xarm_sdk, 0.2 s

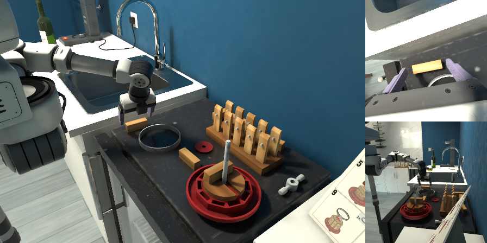R 607 230 50, 9 42 -90, 98 -22 0, 98. Base. Camera 175 -510 568, 56 63 -54, 75 -67 0
arm.set_servo_cartesian([607.5, 230.5, 50.4, -179.8, -25.2, 77.2])
arm.set_gripper_position(756)
base.move(0.0, 0.0, 0.0)

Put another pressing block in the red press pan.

arm.set_servo_cartesian([607.5, 230.5, 30.6, -179.9, -25.2, 77.2])
base.move(-0.1, 0.2, 0.0)
